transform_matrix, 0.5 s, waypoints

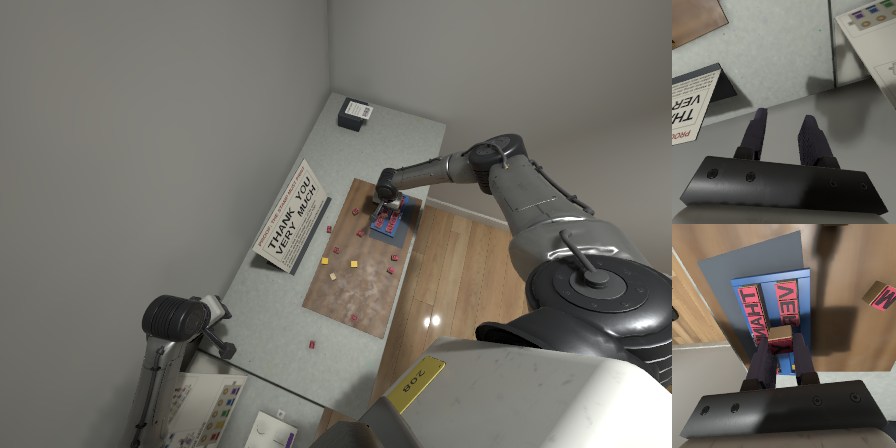R 391 -445 88, -14 -6 -99, 87 47 -15, 23. L 400 189 298, 0 0 -100, 0 100 0, 40. Base. Head -40 69. Camera 203 -36 965, 28 -23 -93, -64 -77 0
right matrix: -0.469 0.872 -0.140 0.391 0.883 0.466 -0.058 -0.445 0.015 -0.151 -0.988 0.088; gripper: 0.023
left matrix: -1.000 -0.001 0.001 0.400 -0.001 1.000 0.001 0.189 -0.001 0.001 -1.000 0.298; gripper: 0.040
base: 0.000 0.000 0.000
head: -0.694 1.199

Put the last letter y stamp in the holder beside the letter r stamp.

right matrix: -0.433 0.890 -0.145 0.403 0.901 0.428 -0.067 -0.461 0.002 -0.159 -0.987 0.074; gripper: 0.000
left matrix: -1.000 -0.001 0.000 0.400 -0.001 1.000 0.000 0.190 0.000 0.000 -1.000 0.298
